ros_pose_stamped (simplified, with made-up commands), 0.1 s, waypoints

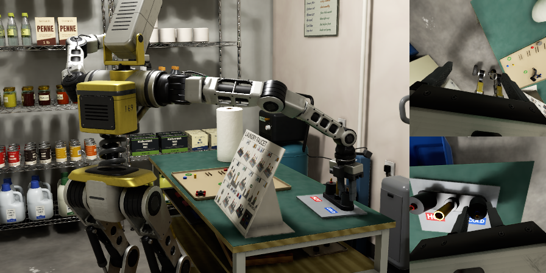R 275 -726 58, 9 -6 -99, -58 -82 0, 38. L 511 264 410, 0 0 -100, 2 -100 0, 110. Base. Camera -1357 -988 581, 88 43 -19, 44 -90 -2
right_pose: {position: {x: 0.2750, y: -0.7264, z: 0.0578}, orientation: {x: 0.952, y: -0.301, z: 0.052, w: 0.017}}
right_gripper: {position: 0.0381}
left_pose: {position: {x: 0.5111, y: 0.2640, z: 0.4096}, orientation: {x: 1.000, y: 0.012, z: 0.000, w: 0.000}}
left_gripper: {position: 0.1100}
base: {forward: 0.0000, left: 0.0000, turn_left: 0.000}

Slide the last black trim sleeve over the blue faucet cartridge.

right_pose: {position: {x: 0.2750, y: -0.7264, z: 0.0576}, orientation: {x: 0.952, y: -0.302, z: 0.048, w: 0.012}}
right_gripper: {position: 0.0481}
left_pose: {position: {x: 0.5107, y: 0.2632, z: 0.4101}, orientation: {x: 1.000, y: 0.011, z: 0.000, w: 0.000}}
base: {forward: 0.0001, left: 0.0000, turn_left: 0.000}
